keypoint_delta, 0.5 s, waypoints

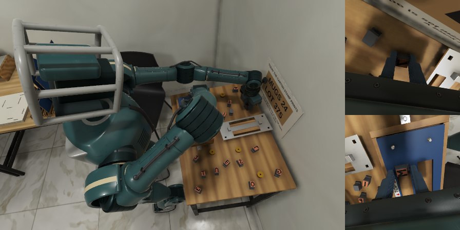R 28 754 439, 0 100 0, -99 0 -16, 34. L 287 833 559, 9 99 4, 34 0 -94, 25. Base. Camera 856, -12 84 54, 99 14 0

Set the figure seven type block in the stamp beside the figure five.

R497489460476501536517499456 L500498500496500510504500490
